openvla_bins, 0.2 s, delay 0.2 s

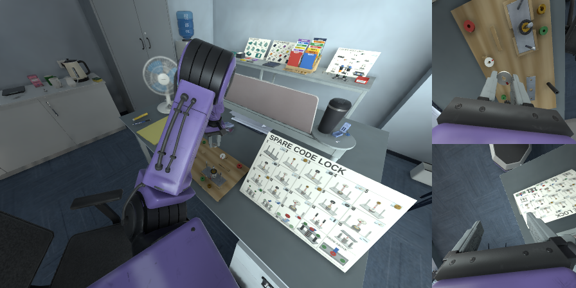R 433 117 117, 0 74 67, -56 -55 62, 94. L -9 -2 747, 0 74 67, -96 18 -19, 30. Base. Head 56 42. Camera 627, 0 -74 -67

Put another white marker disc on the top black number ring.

128 128 128 128 128 128 255 127 140 111 128 81 86 74 128 128 128 128 128
